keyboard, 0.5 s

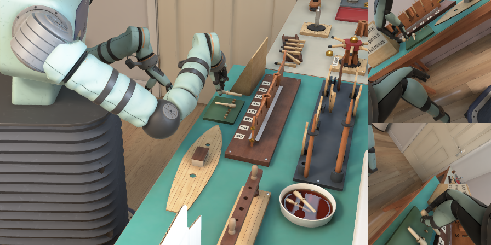R 102 721 1289, 16 99 -6, 36 0 93, 2, tips 12 28 105, 13 49 106, 6 37 58. L -96 784 1328, -24 96 -13, -97 -22 10, 81, tips 13 10 103, 18 -89 104, 3 -90 105. Base. Camera 764, -1 54 84, 100 1 0

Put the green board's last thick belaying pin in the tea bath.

R> d12 r94 s46 k2 q2 x2
